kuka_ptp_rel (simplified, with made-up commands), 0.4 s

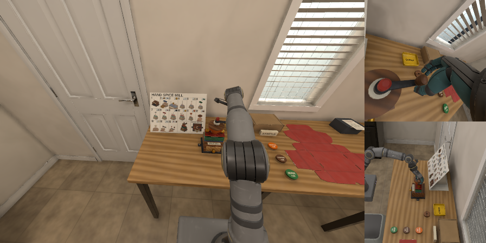R joints -24 26 -37 74 -6 55 42, 590 -81 243, 3 3 -100, 70 -72 -1, 38, tips 12 14 105, 20 65 106, 5 65 106. Torso joints 538. Base. Camera 25 164 662, 78 5 -63, 6 -100 0

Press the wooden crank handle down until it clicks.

PTP_REL {A1 2.18, A2 1.19, A3 0.56, A4 -7.22, A5 1.73, A6 6.72, A7 -1.48}
